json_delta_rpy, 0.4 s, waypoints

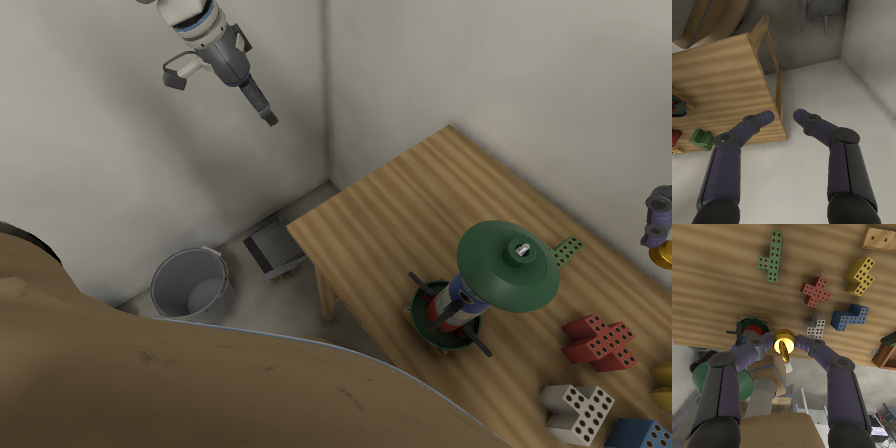R 340 -237 301, 1 -1 -100, -40 -91 1, 20, tips 0 -18 145, 0 18 146. L 424 301 232, 26 -22 -94, 64 77 0, 21, tips 0 19 146, 0 -19 146. Base. Head 23 60. Camera 79 27 592, 46 20 -87, 39 -92 0

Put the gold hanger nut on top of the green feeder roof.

{"right": {"position": {"x": -20.0, "y": 79.7, "z": 30.6}, "rotation": {"roll": 0.0, "pitch": 0.0, "yaw": 55.1}, "grip": 0.04, "thumb": {"thumb_x": 0.0, "thumb_y": 15.8, "thumb_z": -6.7}, "index": {"index_x": 0.0, "index_y": -23.3, "index_z": -9.7}}, "left": {"position": {"x": 0.1, "y": 0.0, "z": -0.2}, "rotation": {"roll": -0.1, "pitch": 0.3, "yaw": 0.4}, "thumb": {"thumb_x": 0.0, "thumb_y": -0.4, "thumb_z": 0.0}, "index": {"index_x": 0.0, "index_y": -0.6, "index_z": 0.0}}, "head": {"pan": -0.3, "tilt": -0.5}}
